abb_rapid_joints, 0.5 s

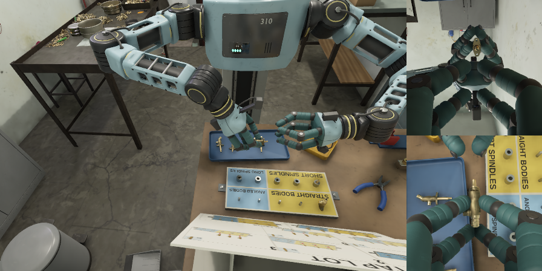R joints 93 41 -93 110 -76 56 -116, 443 -1 101, 3 56 -83, 100 -1 3, 6, tips 19 -10 131, 19 12 131, -19 5 130, -19 -5 130. L joints 44 63 -56 110 -30 47 2, 438 73 141, 3 -99 -13, 100 3 5, 6, tips 19 11 131, 19 -11 131, -19 -11 131, -19 11 131. Torso joints 634. Base. Camera 845 -66 567, -67 -11 -74, -10 99 -6
T_ROB_R: MoveAbsJ [93.0,41.5,-93.0,109.5,-75.6,56.2,-116.0], vmax, fine, tool0;
T_ROB_R: g_MoveTo 5.9;
T_ROB_R: Set_thumb [18.8,-10.4,130.7];
T_ROB_R: Set_index [18.6,11.7,131.1];
T_ROB_R: Set_middle [-18.6,5.5,130.4];
T_ROB_R: Set_ring [-18.6,-5.4,130.0];
T_ROB_L: MoveAbsJ [44.0,63.3,-56.1,110.1,-29.8,47.1,2.2], vmax, fine, tool0;
T_ROB_L: g_MoveTo 5.6;
T_ROB_L: Set_thumb [18.9,10.7,131.2];
T_ROB_L: Set_index [18.6,-11.1,131.2];
T_ROB_L: Set_middle [-18.6,-10.8,131.1];
T_ROB_L: Set_ring [-18.6,10.9,131.1];
Set_torso [634.3];
Set_base [0.0,0.0,0.0];

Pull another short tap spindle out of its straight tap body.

T_ROB_R: MoveAbsJ [90.2,47.1,-95.6,103.3,-76.6,54.8,-122.5], vmax, fine, tool0;
T_ROB_R: g_MoveTo 0.0;
T_ROB_R: Set_thumb [18.8,-0.2,126.5];
T_ROB_R: Set_index [18.6,-7.1,122.2];
T_ROB_R: Set_middle [-18.6,-9.8,122.5];
T_ROB_R: Set_ring [-18.6,8.7,122.3];
T_ROB_L: MoveAbsJ [87.8,40.7,-86.3,110.8,-99.9,58.5,67.3], vmax, fine, tool0;
T_ROB_L: g_MoveTo 0.3;
T_ROB_L: Set_thumb [18.9,1.7,129.4];
T_ROB_L: Set_index [18.6,0.3,128.4];
T_ROB_L: Set_middle [-18.6,0.8,128.3];
T_ROB_L: Set_ring [-18.6,-0.7,128.3];
Set_base [0.0,0.1,0.0];
